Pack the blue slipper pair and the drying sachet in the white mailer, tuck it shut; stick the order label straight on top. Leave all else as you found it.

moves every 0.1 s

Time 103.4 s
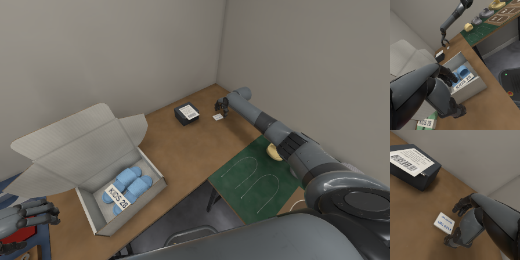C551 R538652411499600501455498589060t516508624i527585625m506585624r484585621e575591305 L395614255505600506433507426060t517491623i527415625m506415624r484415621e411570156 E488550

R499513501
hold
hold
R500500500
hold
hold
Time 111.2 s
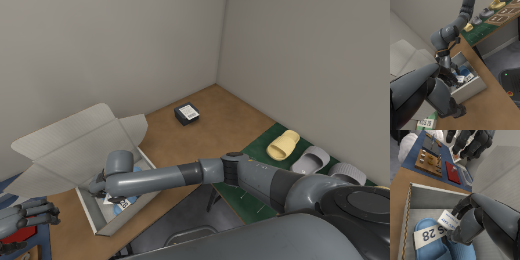C551 R416646288499600500400499491037t516521623i526574624m506574624r485568621e530604295 L395614255505600506433507426060t517491623i527415625m506415624r484415621e411570157 E488550

R501531500t502509499m500496499
R500521500
R500512500
R500506500
hold
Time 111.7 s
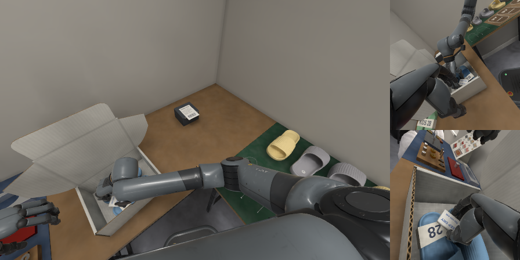C551 R416655288498600500400498491037t517521623i526574624m506574624r485568621e531606292 L395614255505600506433507426060t517491623i527415625m506415624r484415621e411570157 E488550

hold
hold
Rt500505500i500497500m500498500
Rt500501500i500500501m500499500
Rt500499500i500501500m500501500r500501500
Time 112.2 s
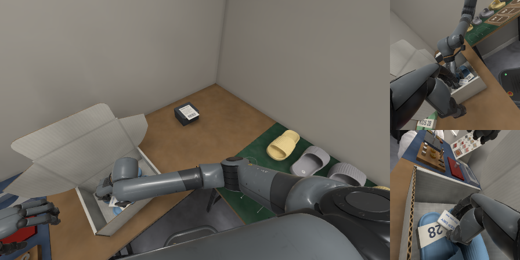C551 R416655288498600500400498491039t517520624i526575625m506574625r485568621e531606292 L395614255505600506433507426060t517491623i527415625m506415624r484415621e411570157 E488550

Rt500499500i500501500m500502500r500502500
Rt500498500i500502500m500502500r500503500
Rt500498500i500503500m500503500r500504500
Rt500492500i501507500m500506500r499511500
Rt500494500i500505500r499511500
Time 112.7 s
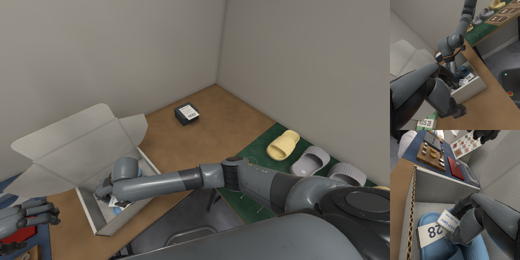C551 R416655288498600500400498491050t517514624i527581625m506580625r485577621e531606292 L395614255505600506433507426060t517491623i527415625m506415624r484415621e411570157 E488550

Ri500502500
hold
R501496500
R501490500
R500479500
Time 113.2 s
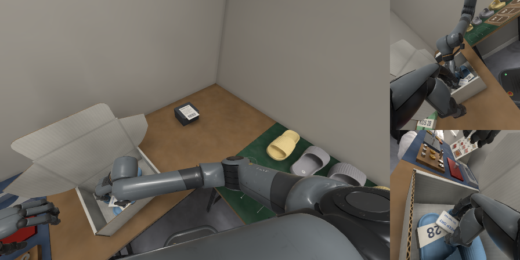C551 R416652288498600500400498491053t517512624i527582625m506582625r484582621e531606293 L395614255505600506433507426060t517491623i527415625m506415624r484415621e411570157 E488550

R500467500
R501459501
R502456501
R507458506499502500500
R516464512499504500500
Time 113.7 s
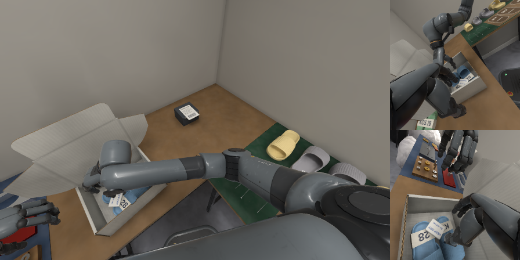C551 R418630290498600499400498493053t517512624i527582625m506582625r484582621e531602298 L395614255505600506433507426060t517491623i527415625m506415624r484415621e411570157 E488550

R527471521499507500500t500495500i500505500m500505500r500505500e524492516
R538478529498509501500t500489500i501510500m500510500r499510500e536494516
R544483533498510501500t500485500i501515500m500515500r499514500
R546485534498510501500t500484499i501514500m500517500r499516500
R545485534497510501500t500485498i501511499m500515500r499515500
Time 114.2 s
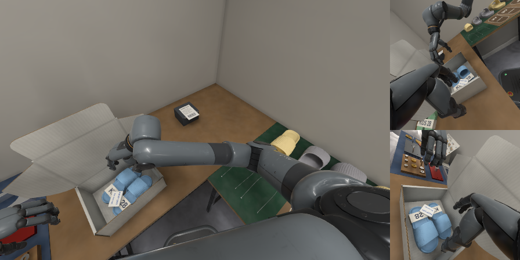C551 R439619306494600497401495510089t517494623i528599625m506600625r483600621e549600303 L395614255505600506433507426060t517491623i527415625m506415624r484415621e410570156 E488550

R545486535497511501500i501507499
R545486535498511501500i501505499
R546486535498511500500i500503499
R547487534497511500500
R548490533498511501500
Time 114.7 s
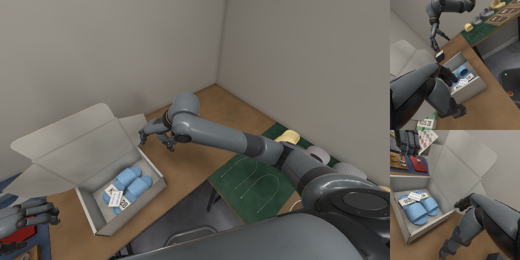C551 R464611324491599494405493531096t517487622i529604624m506607625r482607621e571598301 L395614255505600506433507426060t517491623i527415625m506415624r484415621e411570156 E488550

R549494531498510501500
R550497529498510501500
R551499528498511501500
R551500528498511501500
R552501528497510500500
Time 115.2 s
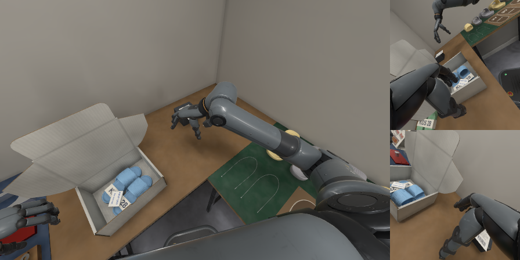C551 R491609340487599492413492549096t517487622i529603624m506607625r482607621e591595292 L395614255505600506433507426060t517491623i527415625m506415624r484415621e411570157 E488550

R552501528497510501500
R551501528498511501500
R552501528498511501500
R552501528498511501500
R552501528498511500500
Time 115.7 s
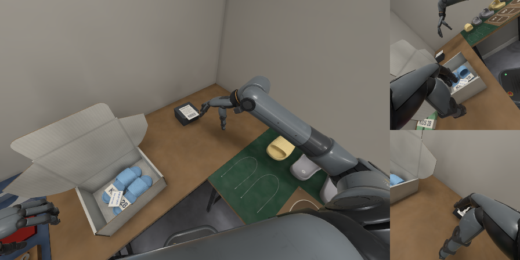C551 R519610356482598491425492566096t517487622i529603624m506607625r482607621e604590281 L395614255505600506433507426060t517491623i527415625m506415624r484415621e411570157 E488550

R550501528498510500500
R547500526498510501500
R539500521498508501500
R528500515499506500500
R516500509500503500500
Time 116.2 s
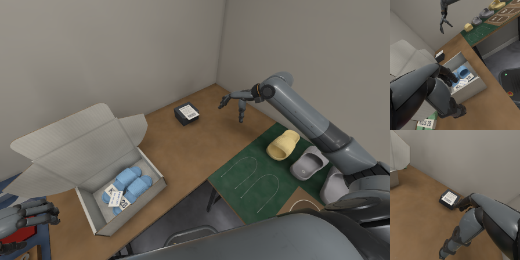C551 R539610367479597491436493576096t517487622i529603624m506607625r482607621e608586278 L395614255505600506433507426060t517491623i527415625m506415624r484415621e410570156 E488550

hold
hold
hold
hold
B500500503
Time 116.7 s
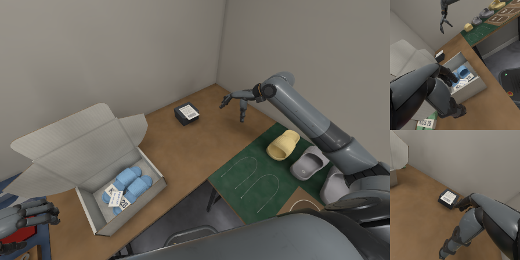C551 R540610368479597491436493576096t517487622i529603624m506607625r482607621e608586277 L395614255505600506433507426060t517491623i527415625m506415624r484415621e411570157 E488550

B502500514
B504500529
R498500501 L499500500 B505500545
B506500557
L499501499 B508500566
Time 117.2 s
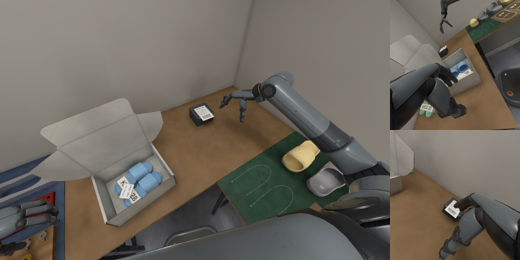C551 R540610368479597491436493576096t517487622i529603624m506607625r482607621e610586274 L395614255505600506433507426060t517491623i527415625m506415624r484415621e409570158 E488550

B509501571
R499500500 B508501573
B508501572
B508501567
B507501560
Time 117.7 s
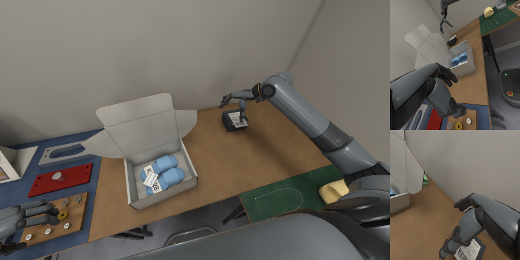C551 R539610368479597491436493576096t517487622i529603624m506607625r482607621e610586275 L395614255505600506433507426060t517491623i527415625m506415624r484415621e410570158 E488550

B506500549
B504500535
R502500500 B503500519
R503499499 L501499500 B498500506
L501499501 B488500501
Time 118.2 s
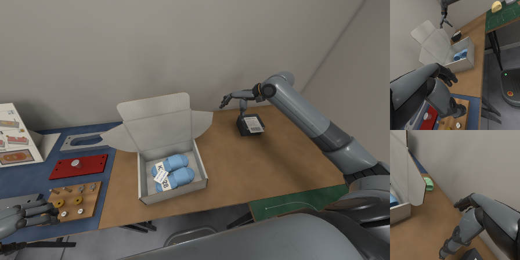C551 R540610367479597491436494576096t517487622i529603624m506607625r482607621e608586277 L395614255505600505433507426060t517491623i527415625m506415624r484415621e411570156 E488550

B472500503
R501498496 B458500507
B448500509
B444500510
B446500509
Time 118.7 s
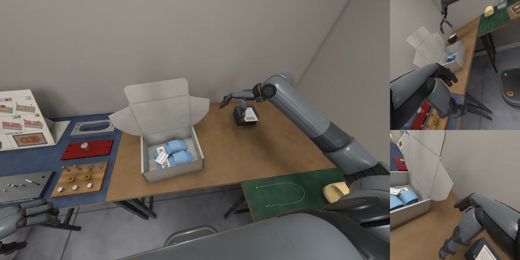C550 R540609368479597491436493576096t517487622i529603624m506607625r482607621e608586281 L395614256505600506433508426060t517491623i527415625m506415624r484415621e410570161 E488550

B454500508
B467500506
B482500504
hold
hold
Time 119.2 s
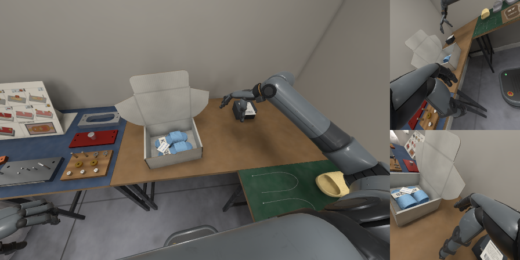C550 R540610368479597492436493576096t517487622i529603624m506607625r482607621e608586278 L395614256505600506433508426060t517491623i527415625m506415624r484415621e411570157 E488550

hold
hold
hold
hold
hold
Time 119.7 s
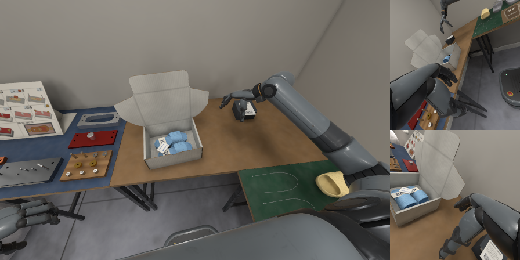C550 R540610368479597491436493576096t517487622i529603624m506607625r482607621e608586278 L395614256505600506433507426060t517491623i527415625m506415624r484415621e410570157 E488550

hold
hold
L500499501m500501500
L498497508501498499500t500505500i500495500m500495500r500495500e496511506
L494495518501497497500t500511500i501489500m500489500r499489500e491523513
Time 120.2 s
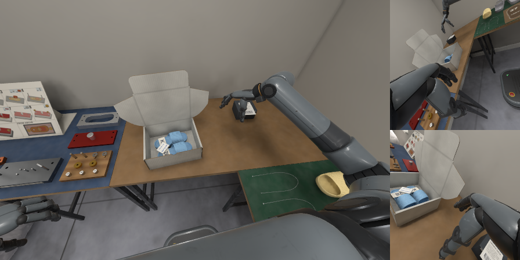C550 R540610368479597491436493576096t517487622i529603624m506607625r482607621e608586278 L394613258506600507435509425065t517494623i527412625m506412624r484412621e410572158 E488550

L490491533502494495500t500515500i501485500m500484500r499487500e482533527
L486487546503492493500t500516499i501487500m500484500r498483500e472526534
L484485553504491492500t500511498m500489500
L484484556504490492500i501495499m500494500
L484483557504489492500
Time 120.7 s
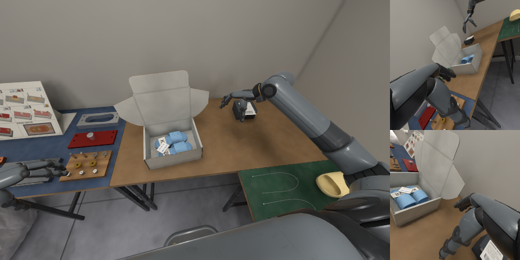C551 R540610368479597491436493576096t517487622i529603624m506607625r482607621e608586278 L387605284518597513449521416096t517512622i529395624m506394625r482393621e395582175 E488550

L484483557504489492500
L484484557505489493500e474494538
L484484557505489493500e477492537
L490483553506489493500e482493533
L500483548507489495500e488496526
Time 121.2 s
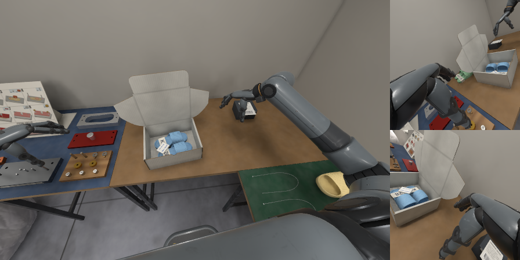C551 R540610368479597491436493576096t517487622i529603624m506607625r482607621e609586277 L380596314528593525470533411096t517513622i529394624m506393625r482393621e381579196 E488550

L518484540508488498500
L535484532510488500500
L547484526512488502500
L552484523512489503500e501505503
L555485521512490503500e506523513
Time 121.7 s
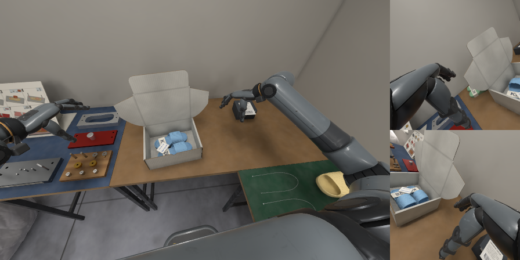C550 R540610368479597491436493576096t517487622i529603624m506607625r482607621e608586278 L400587331519587546488548413096t517513622i529394624m506393625r482393621e378578201 E488550

L554485521512490503500e514542525
L555485522512490503500
L557484523512489503500
L558483524512489503500
L558483524512489503500
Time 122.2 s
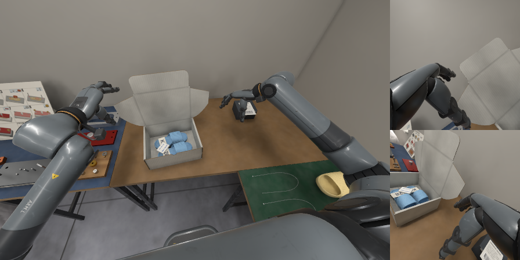C551 R540610368479597491436493576096t517487622i529603624m506607625r482607621e608586278 L429578344503576565502565424096t517513622i529394624m506393625r482393621e391603222 E488550

L557484524512489503500
L556485525512489504500
L555487528512489504500
L554489530512489504500
L552490530511490503500e543498544
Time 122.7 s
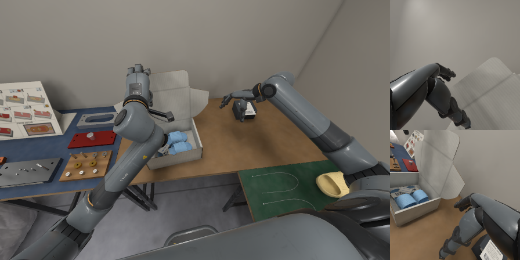C551 R540610368479597491436493576096t517487622i529603624m506607625r482607621e608586278 L458571359484560578512580441096t517513622i529394624m506393625r482393621e416614251 E488550

L549490529511490503500e535490543
L539492523509492503500e525487535
L527494515506495502500e513486526
L513497507503498501500e504490515
L503499502e500496505
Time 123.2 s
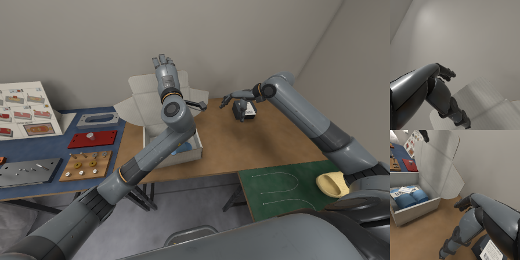C551 R540610368479597491436493576096t517487622i529603624m506607625r482607621e608586277 L473568369473550582515587452096t517513622i529394624m506393625r482393621e428608268 E488550

L499500500e499499501
hold
hold
hold
hold
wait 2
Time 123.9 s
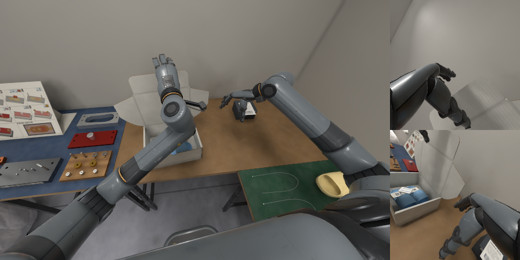C551 R540610368479597491436493576096t517487622i529603624m506607625r482607621e608586278 L473568369473550582515587452096t517513622i529394624m506393625r482393621e428608268 E488550

hold
hold
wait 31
L498506506
L496512512
L495519516
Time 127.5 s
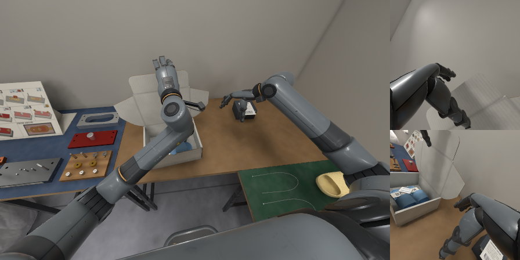C551 R540610368479597491436493576096t517487622i529603624m506607625r482607621e608586278 L472570371473550582515587452096t517513622i529394624m506393625r482393621e427608268 E488550

L495523516
L497522508
L500518498
L503513489
L504511484
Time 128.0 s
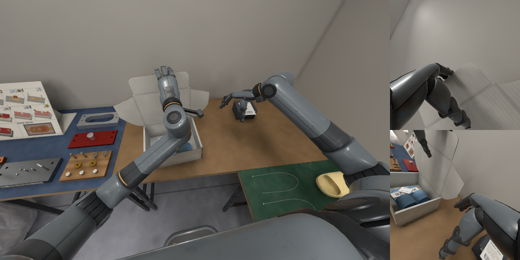C550 R540610368479597491436493576096t517487622i529603624m506607625r482607621e608586278 L472580373473549583515587453096t517513622i530390622m506393625r482393621e426610265 E488550

L504512482
L504513482499499500500i499506503e497506489
L504515483i499509504
L504517484i499512505r500501500
L504521484i498515506
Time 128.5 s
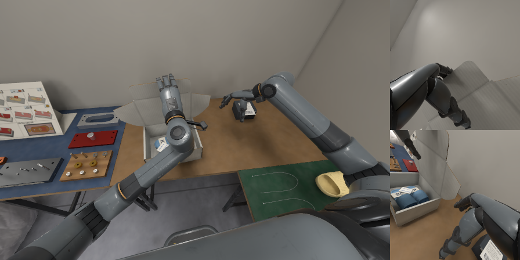C550 R540610368479597491436493576096t517487622i529603624m506607625r482607621e608586278 L474583362473548584516588455096t517513622i530384619m506393625r482391620e425613260 E488550

L503526485i498517507r500503500
L502531488i498519507r500503501
L502532490i498520507r500503501
L503527491i498516505r500500501
L503525490i499509503r500499500
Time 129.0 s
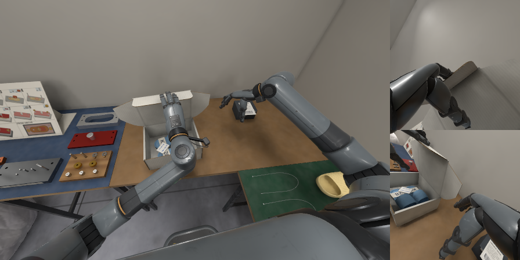C551 R540610368479597491436493576096t517487622i529603624m506607625r482607621e608586277 L477595354473549583516587454096t517513622i529399625m506393625r482394621e424617251 E488550

L502525493i499506501
L500526499i500505501e496500496
L498525506i500503501
L498522509i500500501
Li500499500
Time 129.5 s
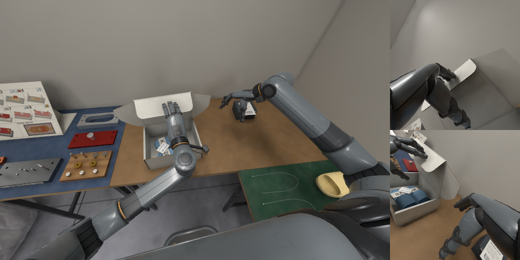C551 R540610368479597491436493576096t517487622i529603624m506607625r482607621e608586278 L477606354473549583516587454096t517513622i529398625m506393625r482393621e423617249 E488550

L500501500i500501500
L501487494i500499500
L502477490
L502473490i500498499
L502474492i500498499
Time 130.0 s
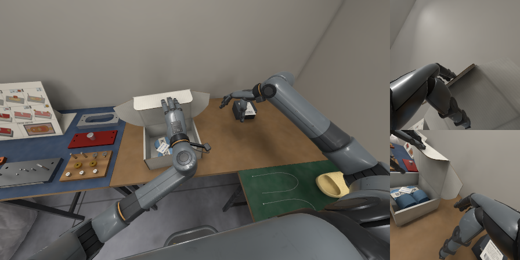C551 R540610368479597491436493576096t517487622i529603624m506607625r482607621e608586278 L477597350473550582516587453096t517513622i529398625m506393625r482393621e423618248 E488550

L502480494i500497499
L501487496i501495498
L500493498i501494498
L500498499i500496499
hold
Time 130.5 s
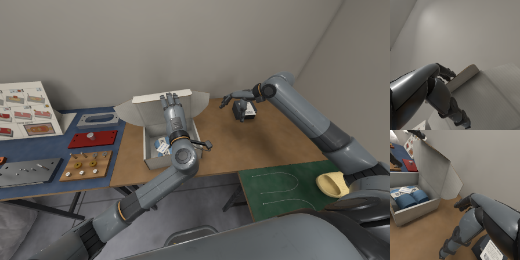C551 R540610368479597491436493576096t517487622i529603624m506607625r482607621e608586278 L478592349473550582516587452096t517513622i529394623m506393625r482393621e425618249 E488550

hold
L500500500
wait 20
R498500503 L491496499497501499500e491498499
R496500507499500499500 L480492499493503499500
R493499513498500497500 L464487498488505498500
